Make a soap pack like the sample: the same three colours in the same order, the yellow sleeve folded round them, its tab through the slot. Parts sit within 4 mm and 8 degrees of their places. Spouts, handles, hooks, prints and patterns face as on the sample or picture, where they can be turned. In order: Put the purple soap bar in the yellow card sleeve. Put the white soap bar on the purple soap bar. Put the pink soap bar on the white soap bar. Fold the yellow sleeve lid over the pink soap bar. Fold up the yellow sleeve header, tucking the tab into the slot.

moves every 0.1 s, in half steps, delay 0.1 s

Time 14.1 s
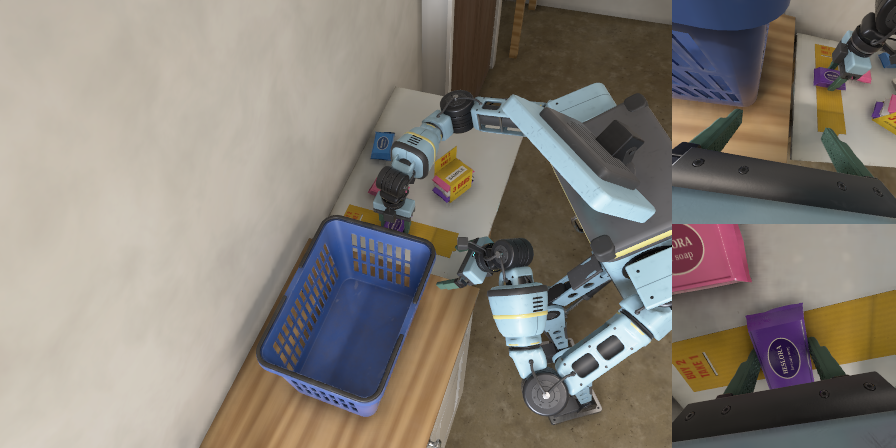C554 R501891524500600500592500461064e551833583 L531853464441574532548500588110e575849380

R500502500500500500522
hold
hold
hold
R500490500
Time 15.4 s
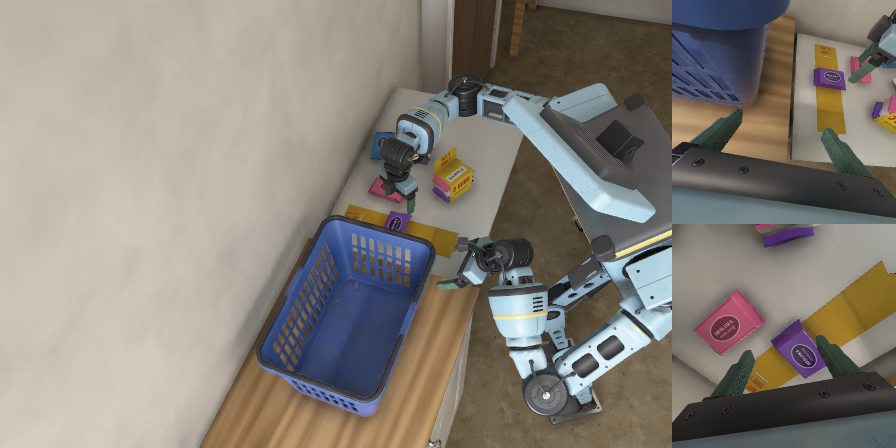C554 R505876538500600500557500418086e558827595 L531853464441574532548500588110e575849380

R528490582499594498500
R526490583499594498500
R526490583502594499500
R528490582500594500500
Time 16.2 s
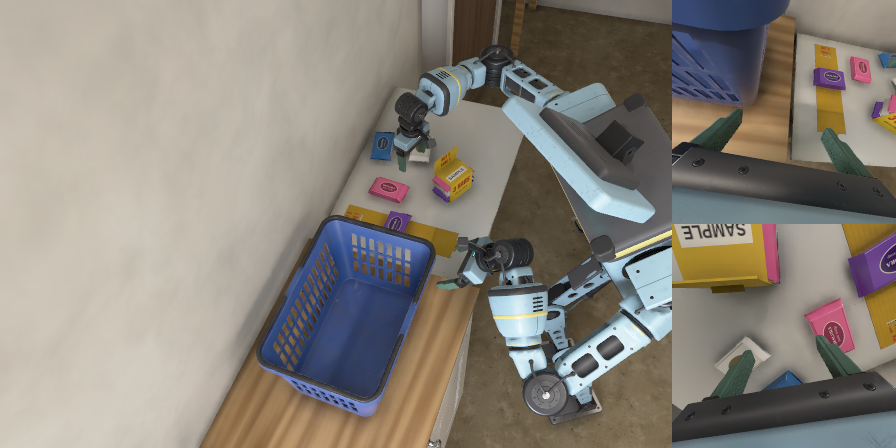C554 R518871576500600500422500438086e586820617 L531853464441574532548500588110e575849380

R527496580500592500500
R526502578500588500500
R523514573500582500500
R518526555500564500500
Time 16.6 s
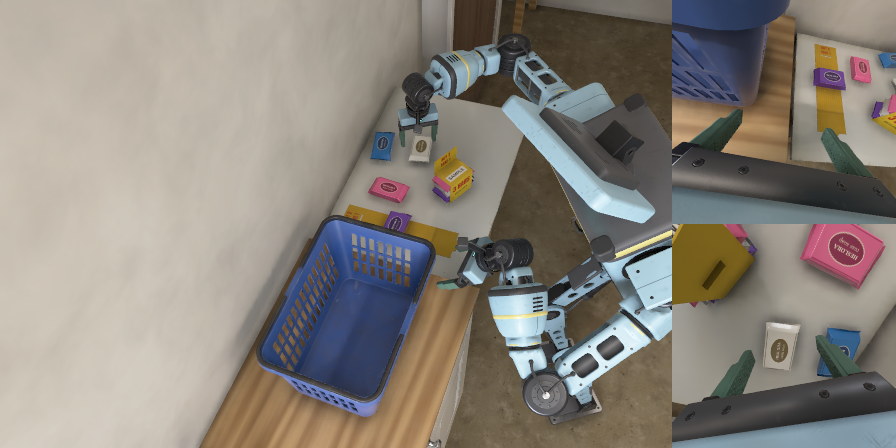C554 R523870592500600500400500493086e595817621 L531853464441574532548500588110e575849380

R509534530500534500500
R504530510500510500500
R501514502502502499500
hold
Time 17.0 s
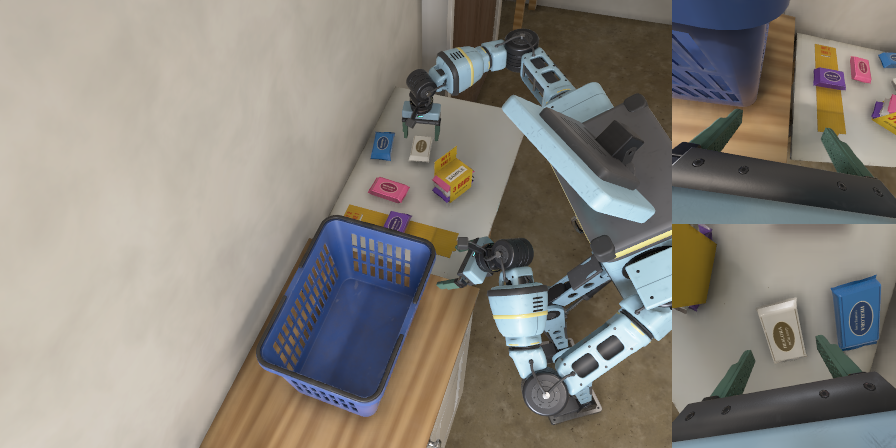C554 R526877599500600500403500523086e600816622 L531853464441574532548500588110e575849380

R499500498
hold
hold
hold
R499516498498498501500
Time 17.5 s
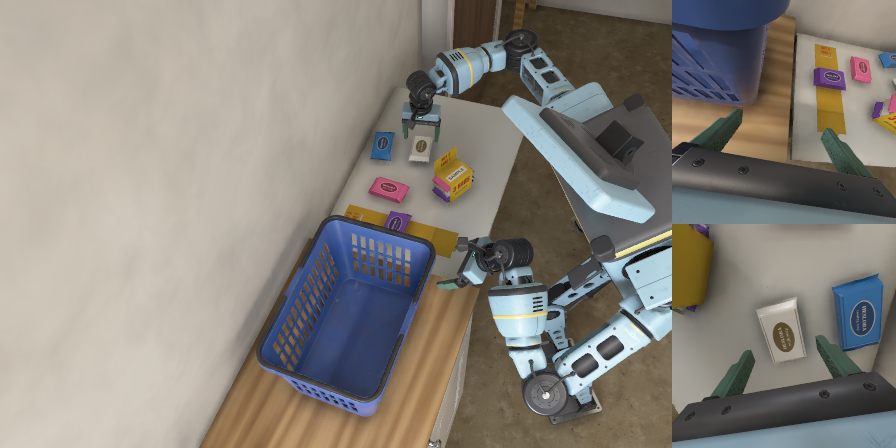C554 R526877599500600501403500523086e600816622 L531853464441574532548500588110e575849380

R499532498
R499550498499498498500
R499558498
R499550498500498500500
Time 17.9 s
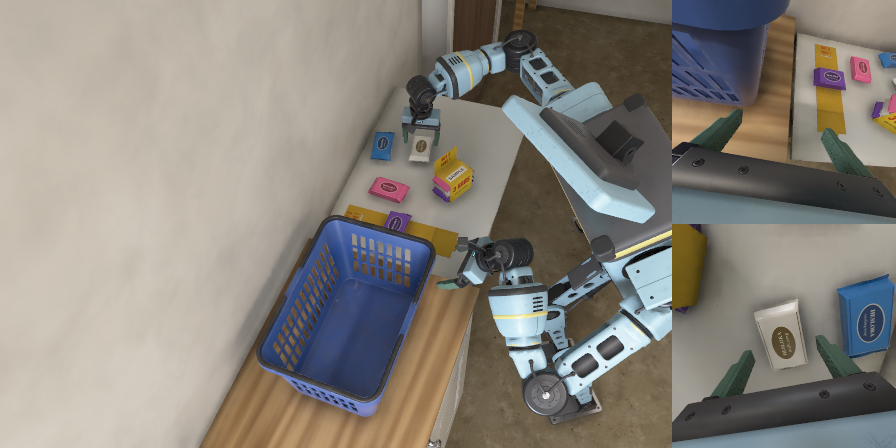C554 R526883599500600500402500522086e599817622 L531853464441574532548500588110e575849380

R500534500
R500518500
hold
hold
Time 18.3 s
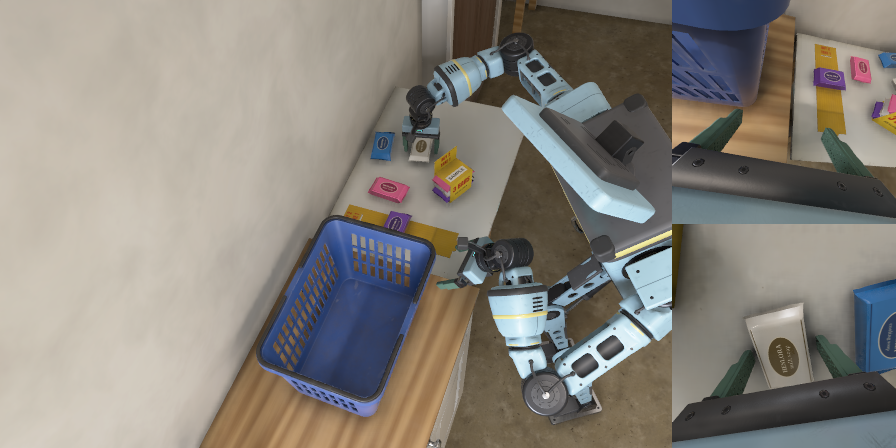C554 R526891599500600500402500521086e598819621 L531853464441574532548500588110e575849380

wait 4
R499498503
hold
R500500500
hold
R500500500500500500468
R500500500
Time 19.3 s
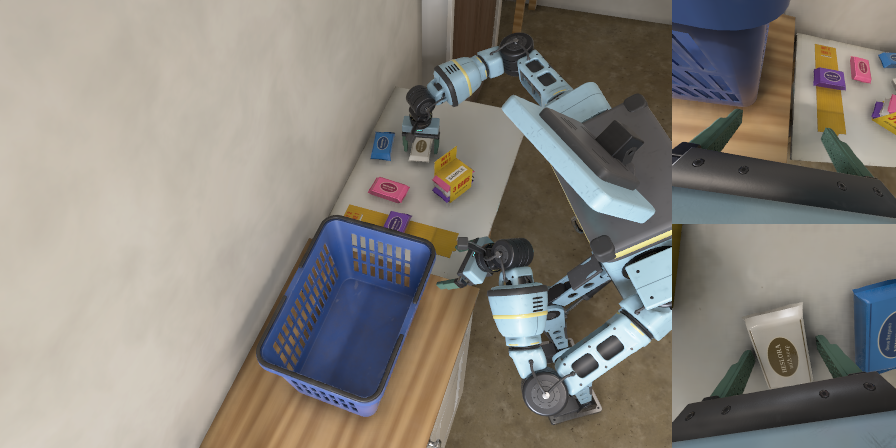C554 R526891599500600500402500521086e598819621 L531853464441574532548500588110e575849380

hold
hold
hold
hold
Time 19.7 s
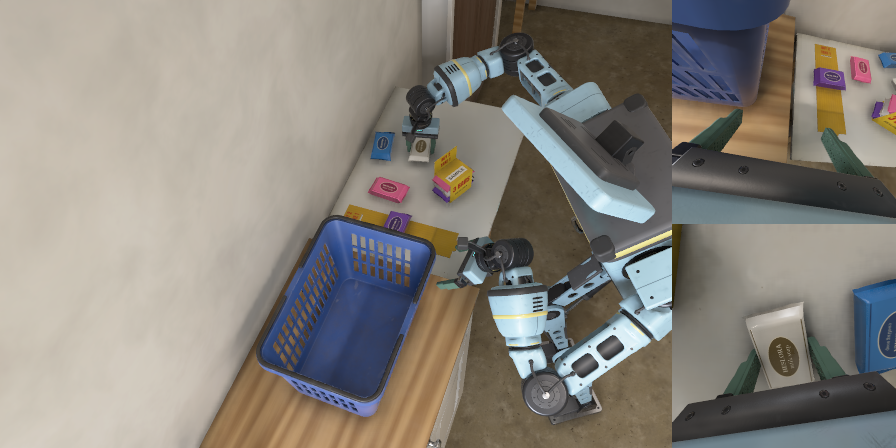C554 R525891599500600500402500521064e598819621 L531853464441574532548500588110e575849380

R500498500
R500480500
R500456500
R500424496500494500500
R497398488500486500500
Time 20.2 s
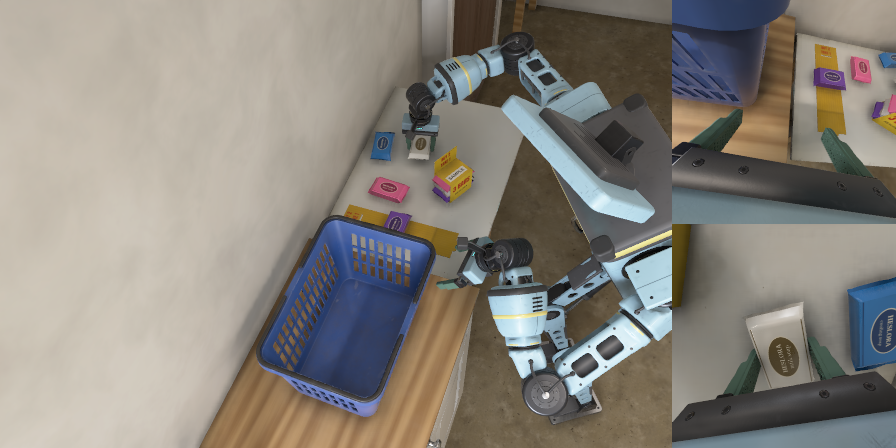C554 R526887599500600500402500521064e599818622 L531853464441574532548500588110e575849380

R494386475500472500500
R489390460500456500500
R481410441500436500500e454498487
R477434430502420499500e441502478
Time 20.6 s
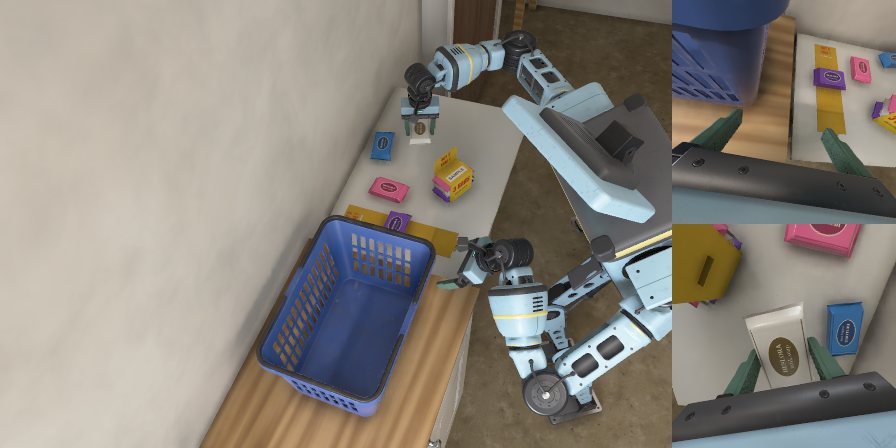C554 R524864594500600499400500501064e596816621 L531853464441574532548500588110e575849380

R473458420503408501500e436502474
R473480416500404500500
R473490416500404500500
R473498416500404500500
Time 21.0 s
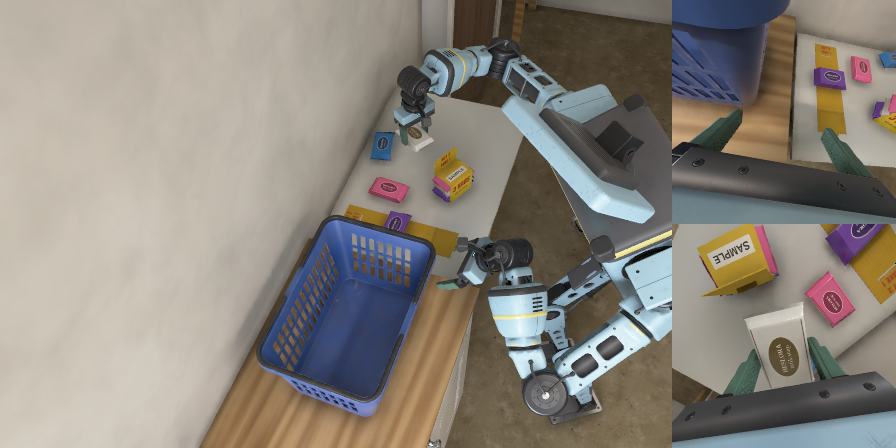C554 R518854577500600500420500440064e583817616 L531853464441574532548500588110e575849380

R471500417499404503500
R470500415498402501500
R473498416500402500500
R473498416501402502500
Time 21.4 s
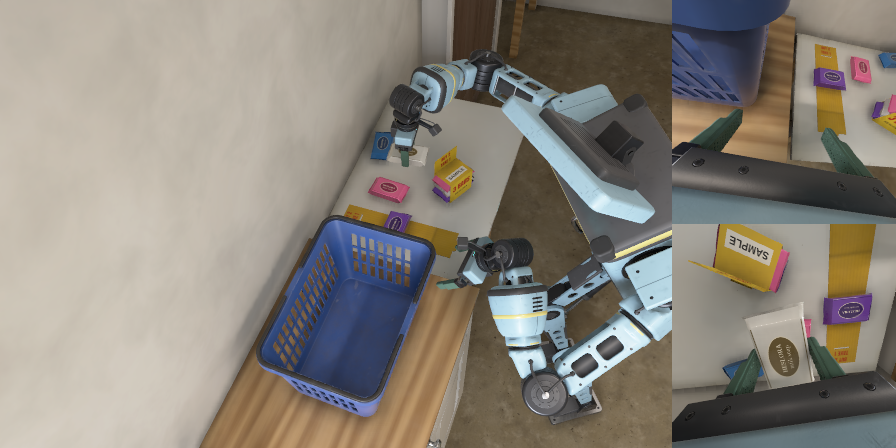C554 R512854559500600500481500402064e570819607 L531853464441574532548500588110e575849380

R471502414501404502500e449492449
R473508416500406500500e453484449
R473518420500408500500e458494449
R475534423498412501500e460506447
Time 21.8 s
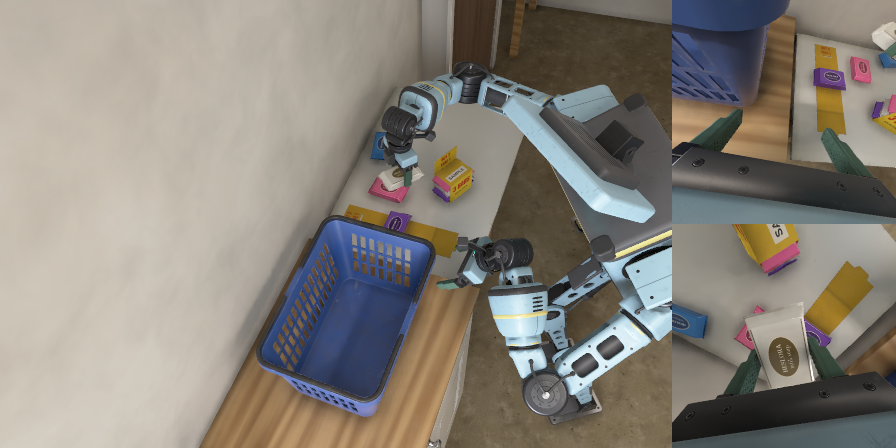C554 R506854540500600500550500414064e558818595 L531853464441574532548500588110e575849380

R479554437498428501500
R483566454501446502500
R489570471501466502500
R495570484498480501500
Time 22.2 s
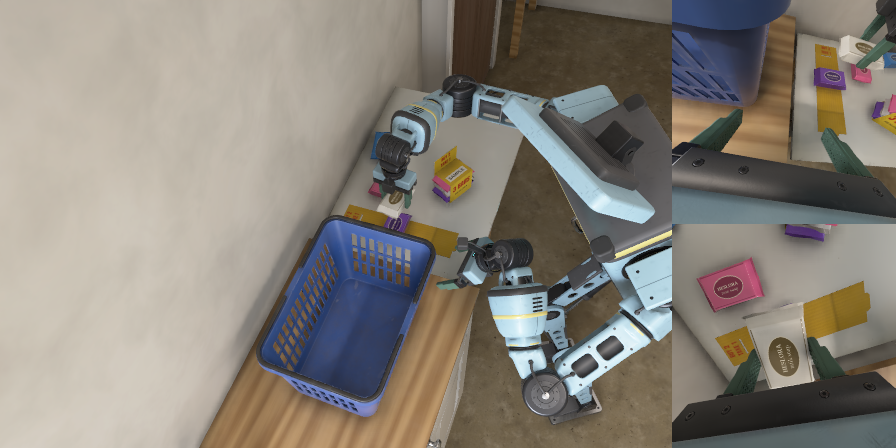C554 R502865527500600500588500453064e551822585 L531853464441574532548500588110e575849380

R498560494
R501544497500498500500
R499522498
hold
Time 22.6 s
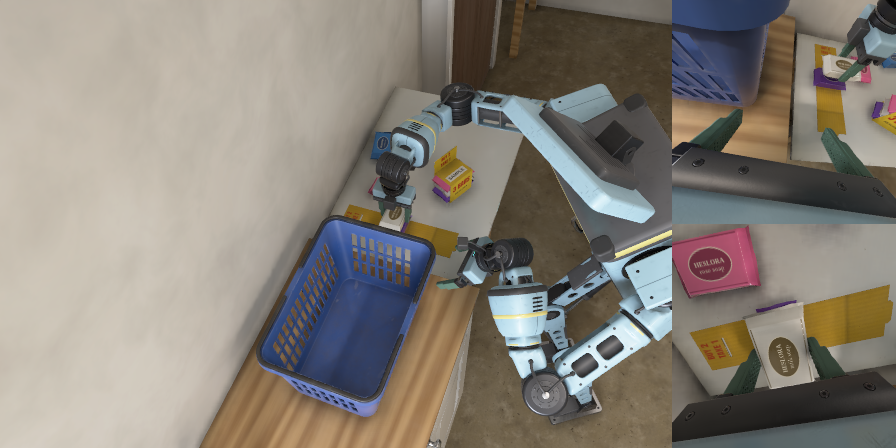C554 R501879524500600500592500461064e551828584 L531853464441574532548500588110e575849380

R500498500
hold
hold
R499510498
R495522496
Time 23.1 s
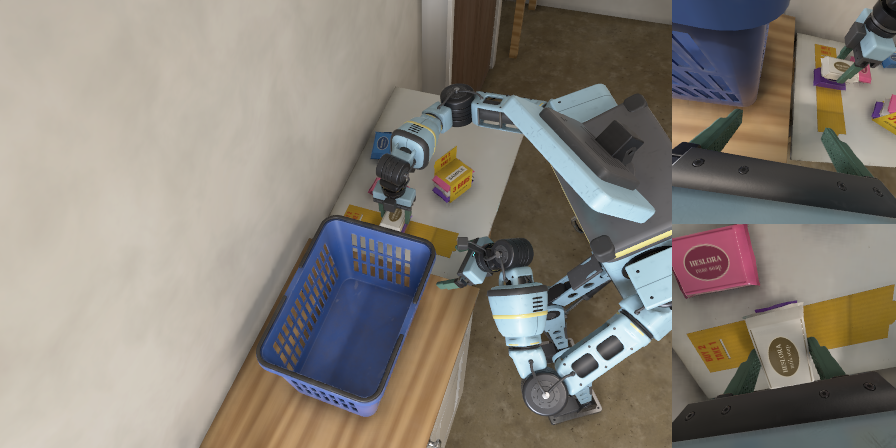C554 R501880524500600500592500461064e551828584 L531853464441574532548500588110e575849380

R496526498
R497522499
R500512500
hold
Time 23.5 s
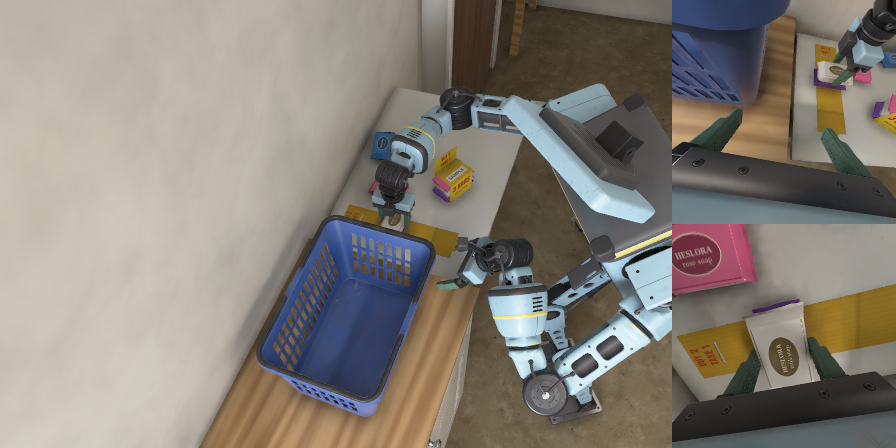C554 R500884524500600500592500461064e551830583 L531853464441574532548500588110e575849380

hold
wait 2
R500502500500500500522
hold
hold
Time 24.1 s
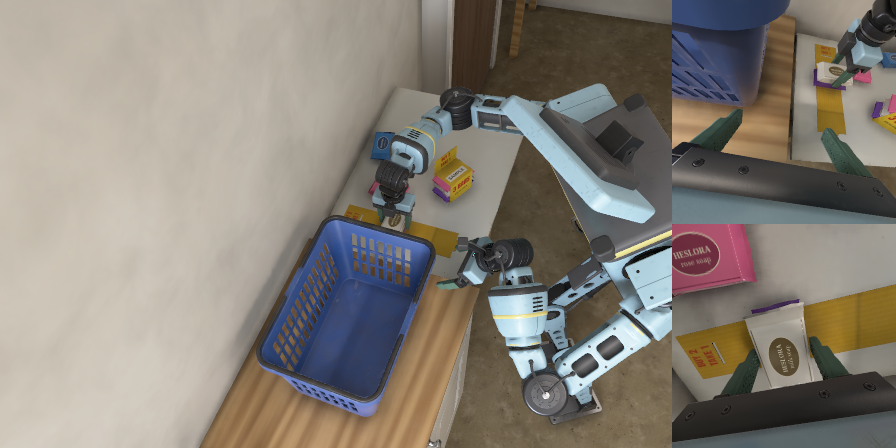C554 R500884524500600500592500461076e551830583 L531853464441574532548500588110e575849380

hold
R500496500
R500480500
R499462503500502500500
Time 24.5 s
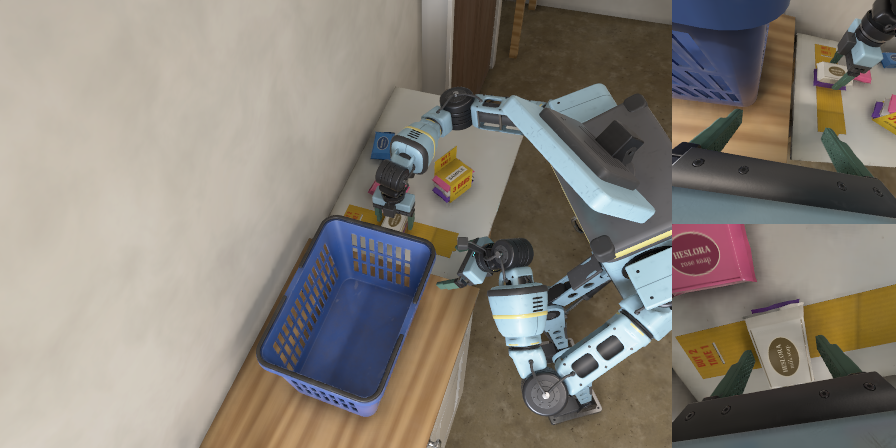C554 R500884524500600500592500461086e551830583 L531853464441574532548500588110e575849380

R497444518500522500500
R497436537500548500500
R495450555500572500500
R493472568499588498500
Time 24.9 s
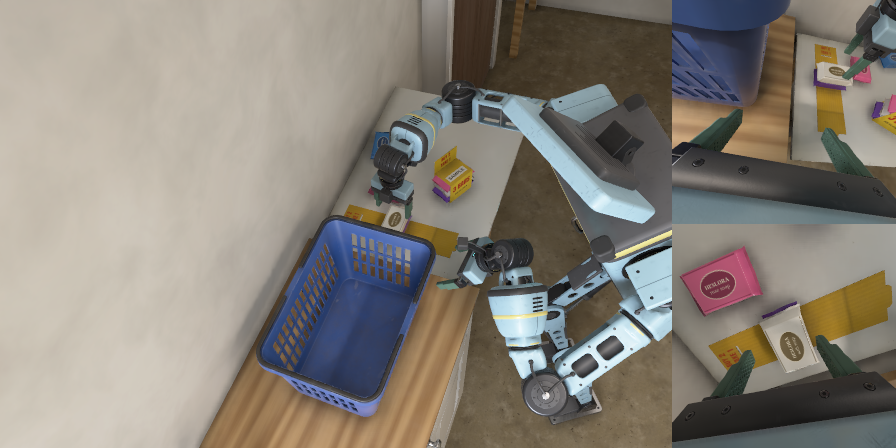C554 R500871531499600500575501434086e552825587 L531853464441574532548500588110e575849380

R494488573499596498500
R495494574500598500500
R493498575500598500500e527492535
R492504574499598498500e528492532
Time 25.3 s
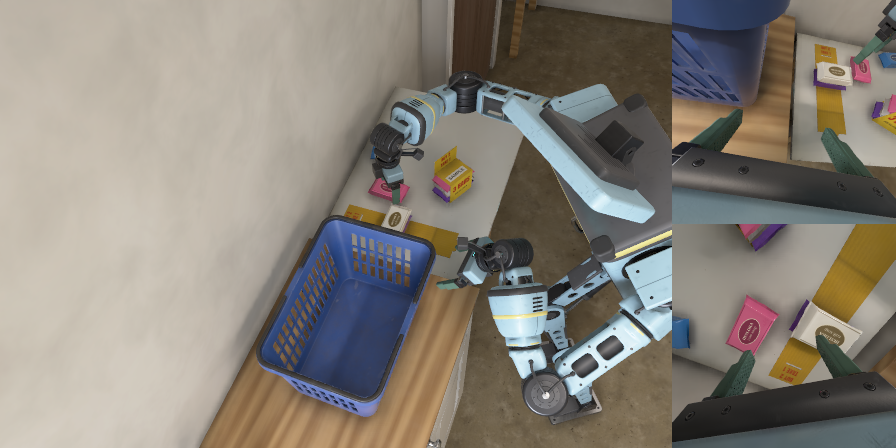C554 R498869545500600500521500402086e557824593 L531853464441574532548500588110e575849380

R493514571499594498500
R495526563500584500500
R497534540500552500500
R498534515500522500500
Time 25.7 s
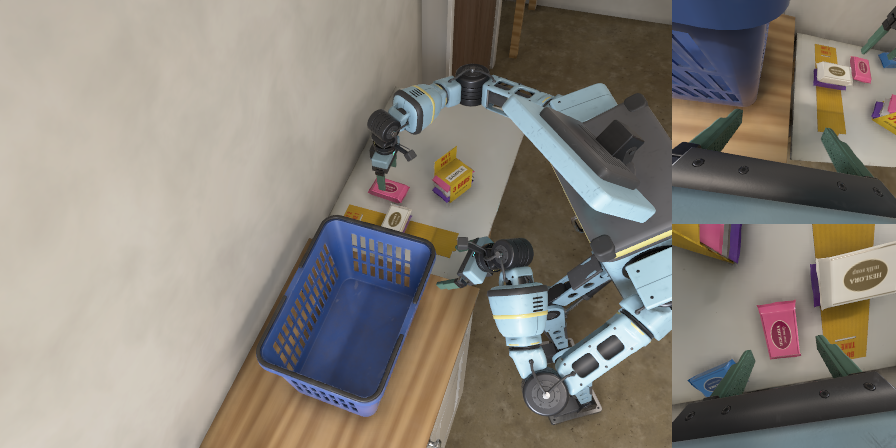C554 R497874560500600499455500410086e563825600 L531853464441574532548500588110e575849380

R498524504
hold
hold
hold
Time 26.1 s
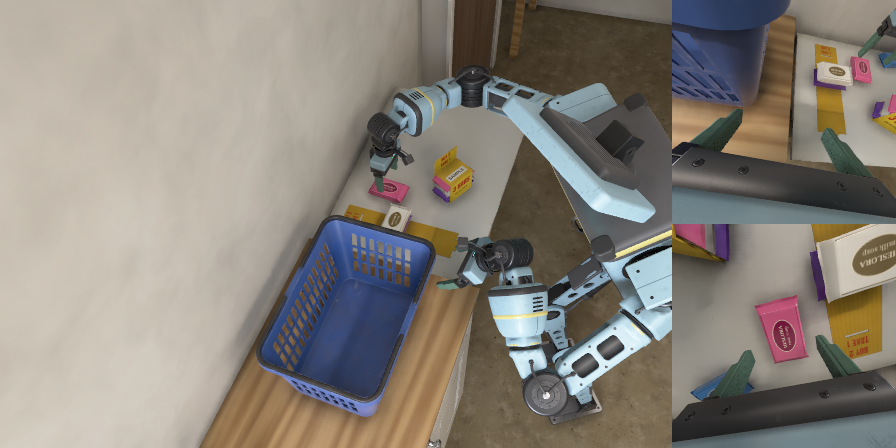C554 R497877560500600500453500412086e563826600 L531853464441574532548500588110e575849380

hold
R502514496
R504532495500498500500
R503550498
R502558499501498502500
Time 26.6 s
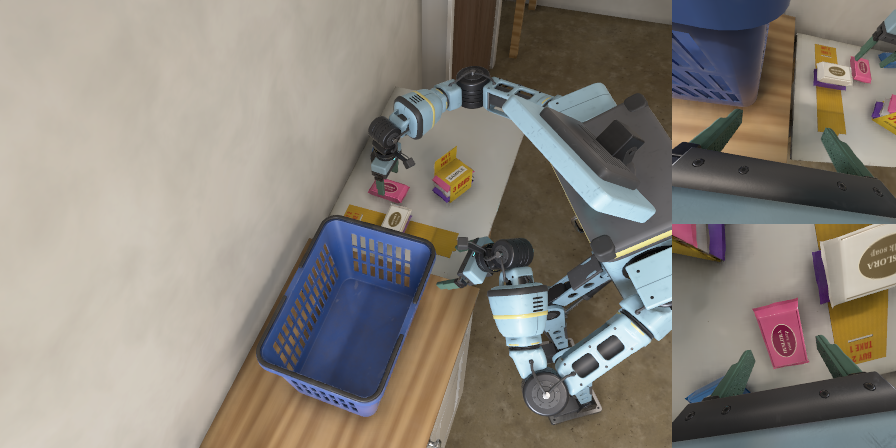C554 R497882560500600500454500411086e564827600 L531853464441574532548500588110e575849380

R502552499
R501536497
R499516498500500500500
R500504500
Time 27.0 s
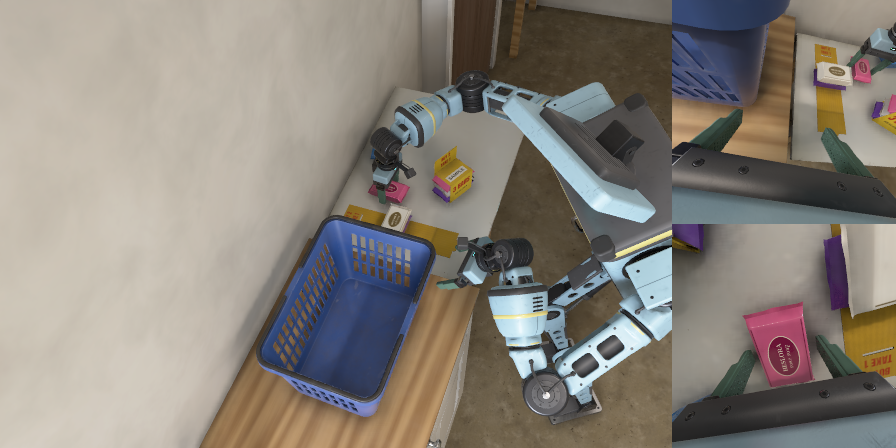C554 R498891559500600500455500411086e564831600 L531853464441574532548500588110e575849380

hold
R500500500
hold
hold
R500500500500500500468
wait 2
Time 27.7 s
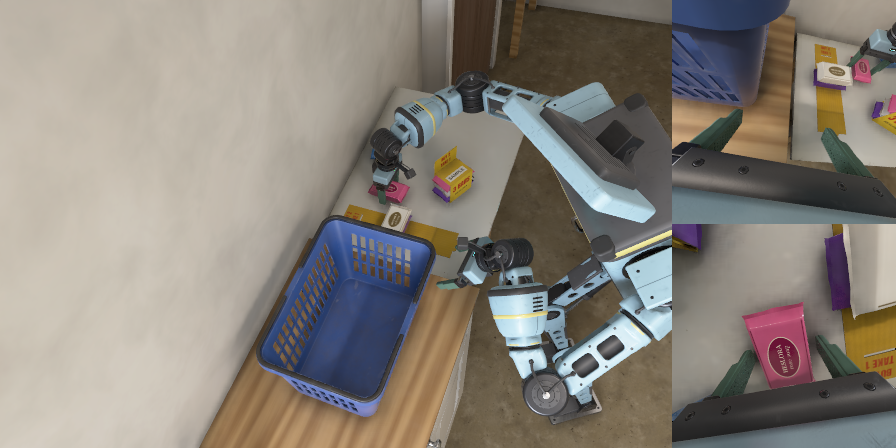C554 R498892559500600500455500411078e564831600 L531853464441574532548500588110e575849380

hold
hold
hold
R500490500
R500470500
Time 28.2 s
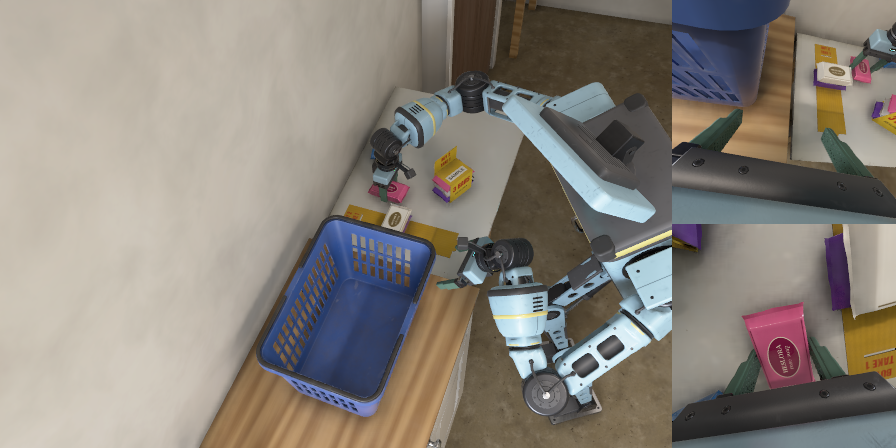C554 R498892559500600500455500411064e564831600 L531853464441574532548500588110e575849380

R500442493500490500500
R503416479500472500500
R504410462500448500500
R506430442500424500500
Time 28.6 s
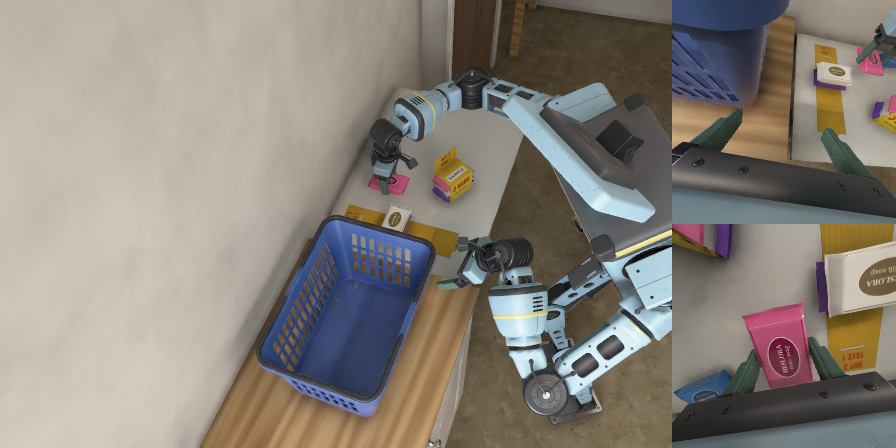C554 R498877556499600500468500405064e563828600 L531853464441574532548500588110e575849380

R506456430502408499500e469482470
R506474427502404499500e470488467
R505480426500402500500e470490464
R506482427500402500500
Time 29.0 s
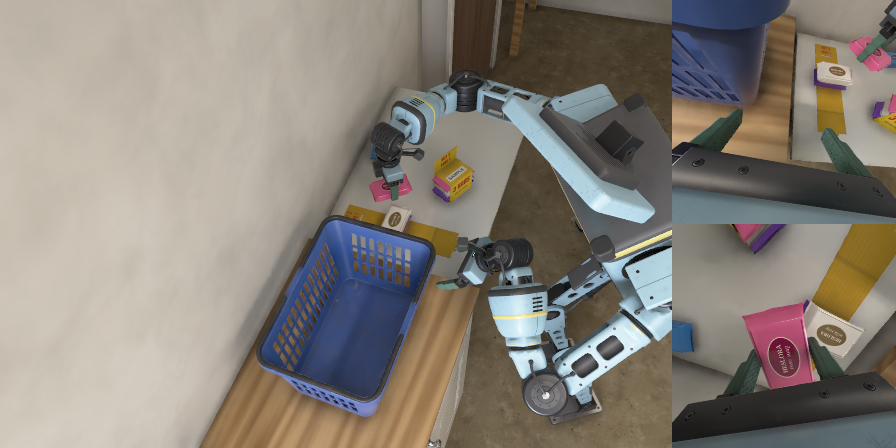C554 R499869541500600500535500406064e557824594 L531853464441574532548500588110e575849380

R506490427500404500500
R507504429500406500500
R505518445500426500500
R502532470500460500500
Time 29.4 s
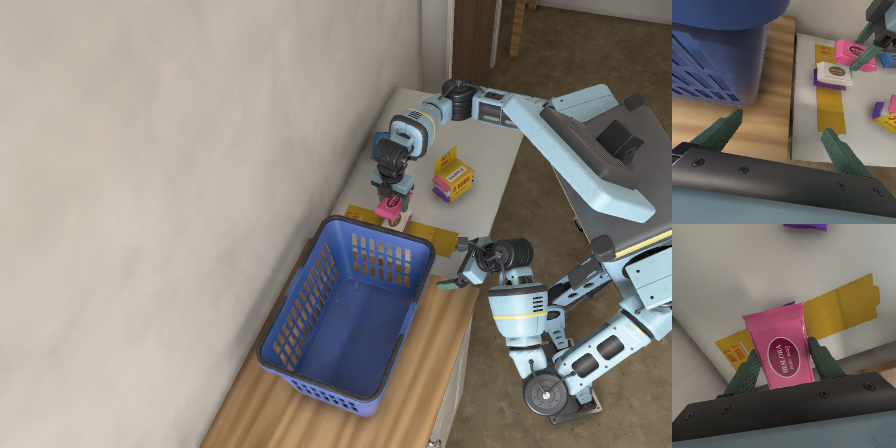C554 R500868526500600500587500451064e551823585 L531853464441574532548500588110e575849380

R499532491499486498500
hold
R500502500498500501500
hold
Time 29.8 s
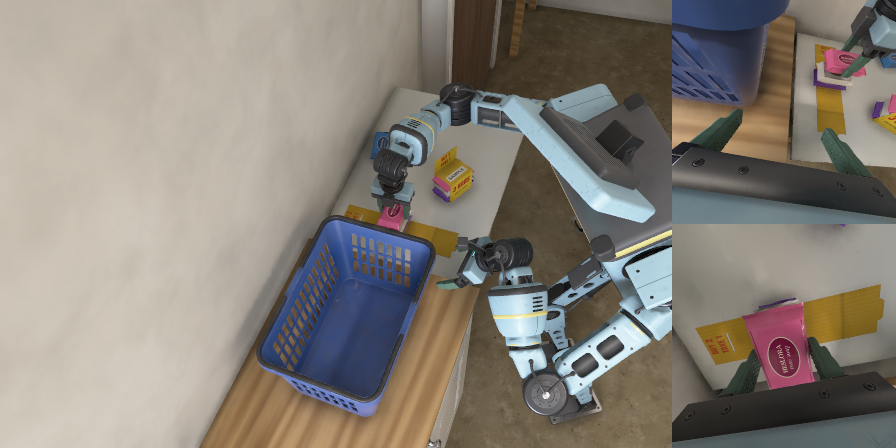C554 R500873524500600500592499461064e550825583 L531853464441574532548500588110e575849380

hold
hold
R500510500
R500522500
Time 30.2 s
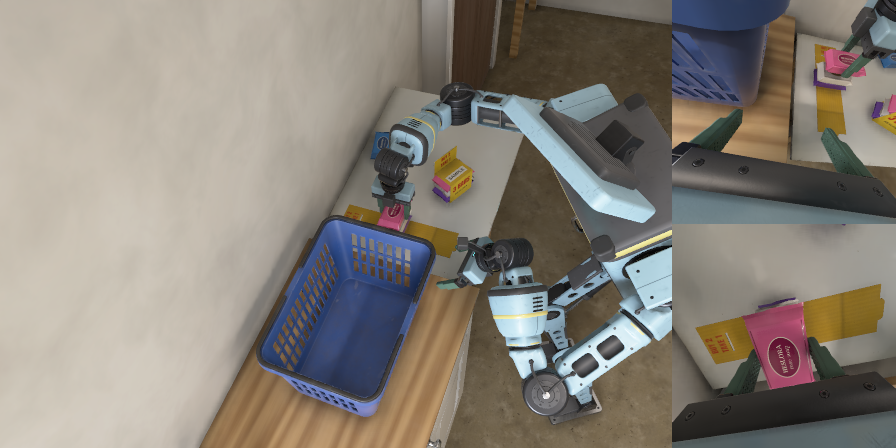C554 R501873524500600500592500461064e550826583 L531853464441574532548500588110e575849380

R500526500
R500522500
R500512500
hold
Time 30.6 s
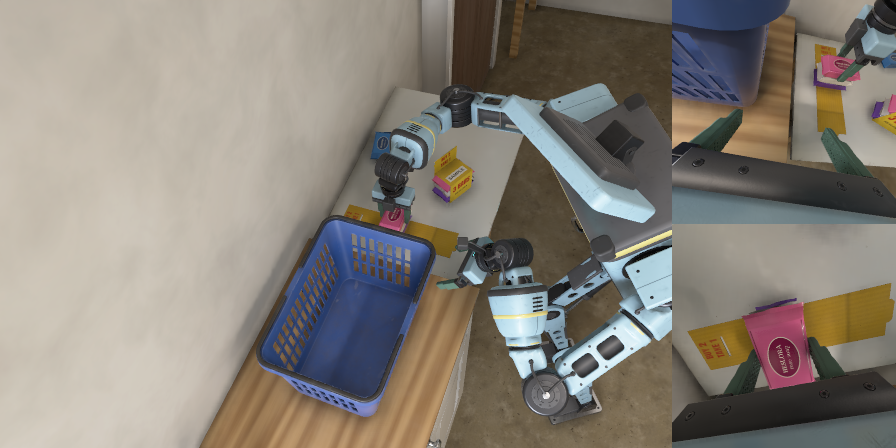C554 R501878524500600500592500461064e550828583 L531853464441574532548500588110e575849380

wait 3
R500502500
hold
hold
R500502500500500500540
R500502500500500500540
R499502498501500502539
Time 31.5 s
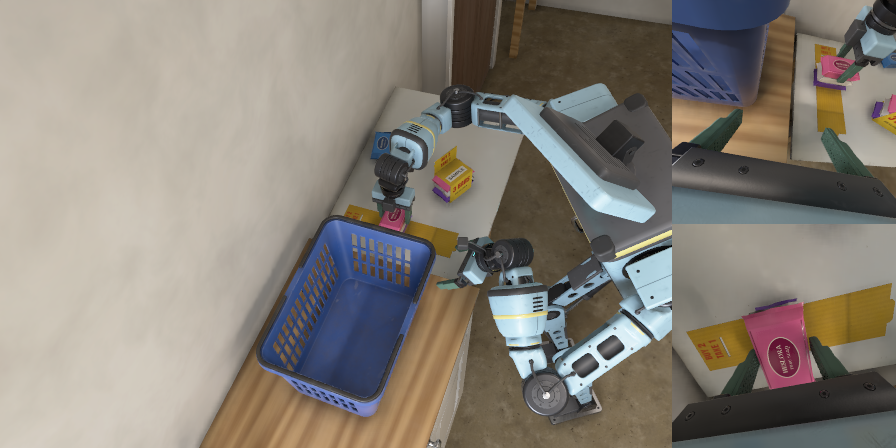C554 R501878524501600499592499461076e550828583 L531853464441574532548500588110e575849380

hold
R500500500
hold
R500490500
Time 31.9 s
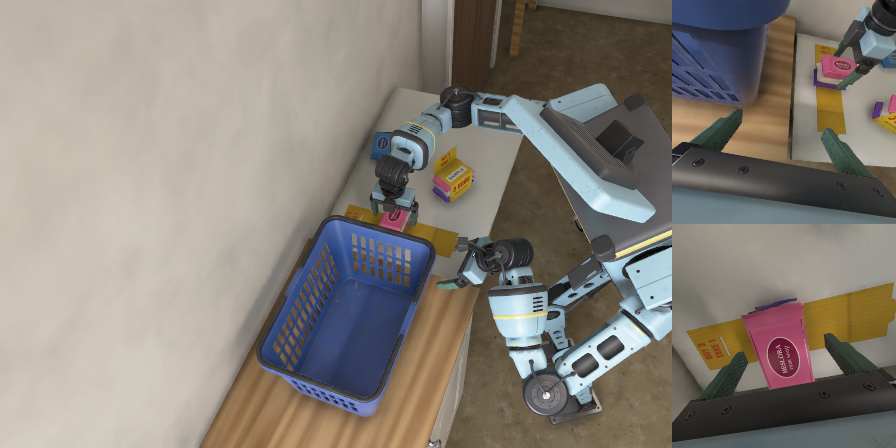C554 R501878524500600500592500461107e550828583 L531853464441574532548500588110e575849380

R500474500
R510452496500488500500
R527434490500470500500
R549440481502448499500
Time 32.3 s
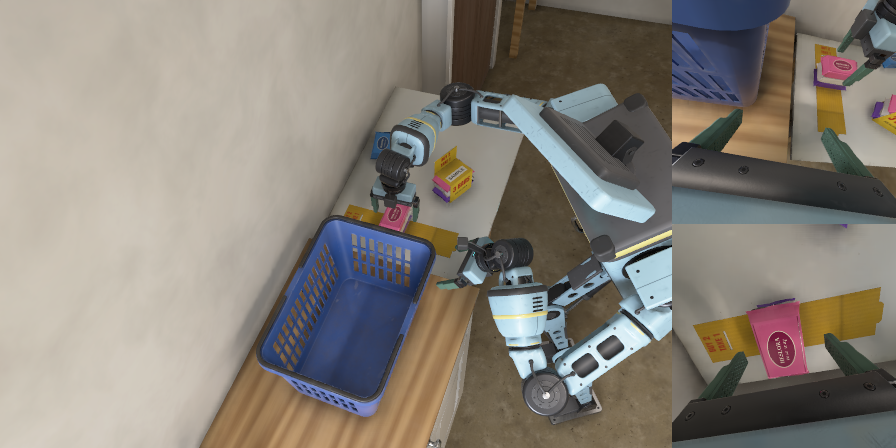C554 R502871523500600500594500467107e550826583 L531853464441574532548500588110e575849380

R571468469502426499500
R582494465502412499500e506492513
R585504465500406500500
R587506466500406500500
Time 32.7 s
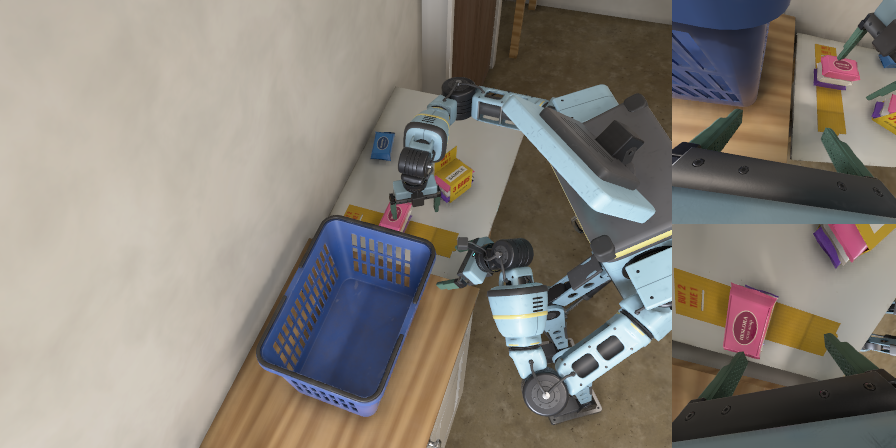C554 R517865517500600501597500523107e551822585 L531853464441574532548500588110e575849380

R586508464502408499500
R583518466501412497500
R575536469501420497500
R556554476500438500500
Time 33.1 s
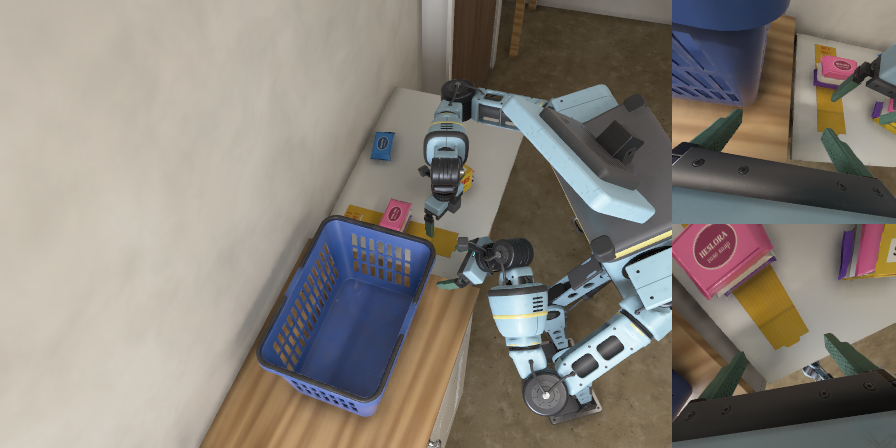C554 R535868509500600501561500579107e551824585 L531853464441574532548500588110e575849380

R535566485500460500500
R517564494499482498500
R505554497499494498500
R500536500
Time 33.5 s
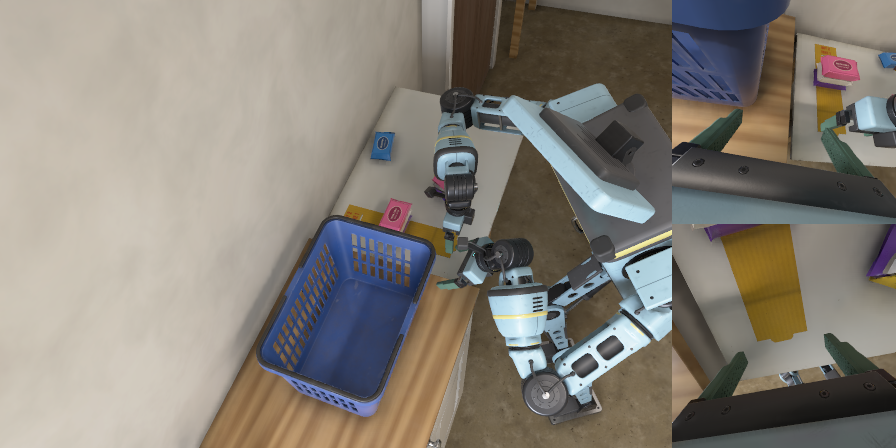C554 R542882507500600500539500592107e551832583 L531853464441574532548500588110e575849380

hold
hold
hold
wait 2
R497514499e499498498 L500500500500500500460
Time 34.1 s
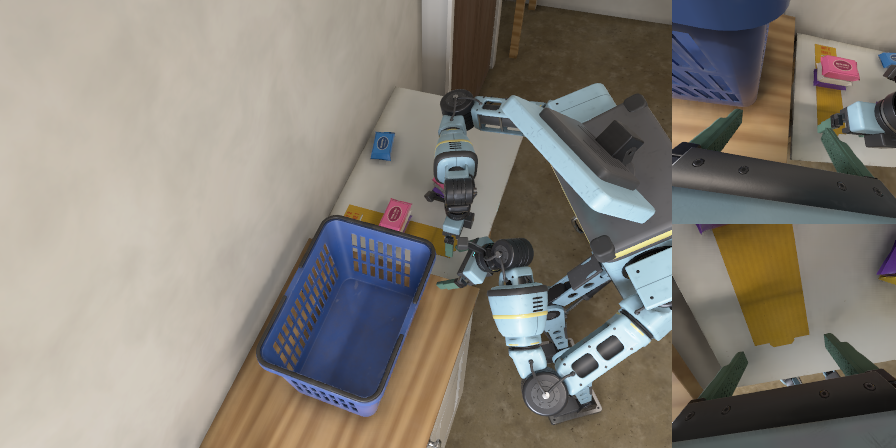C554 R542884507500600500539500592107e552833583 L531853464441574532548500588110e575849380

R496528498 L500500500500500500460
R495532496 L500500500500500500460
R496530498 L500500500500500500460
R497526499 L500500500500500500460
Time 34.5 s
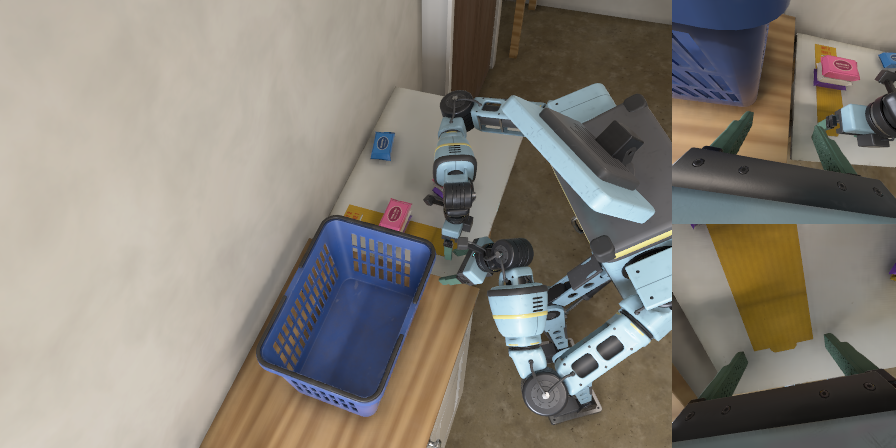C554 R542889506500600500539500592107e552834583 L531853464441574532548500588075e575849380

R500520500 L500500500500500500460
R502512499 L500500500500500500468
hold
hold
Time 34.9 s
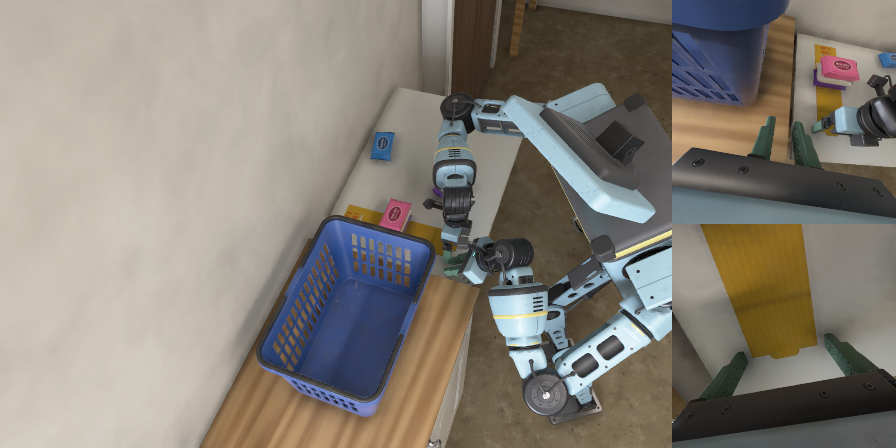C554 R541892506500600500539500592107e552836583 L531853464441574532548500588014e575849380

hold
R502510499500500500479
hold
hold
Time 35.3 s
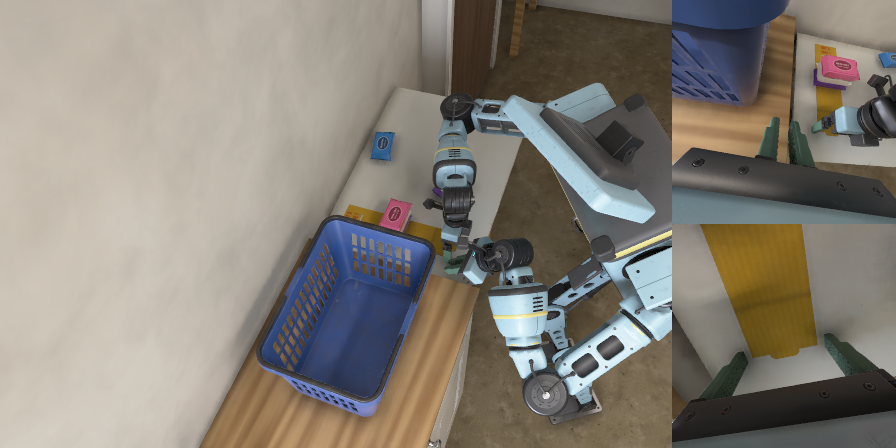C554 R541892506500600500539500592102e552836583 L531853464441574532548500588014e575849380

R501510502
R501508502
R501498502
R503484501499500498500
R511472495498500497500
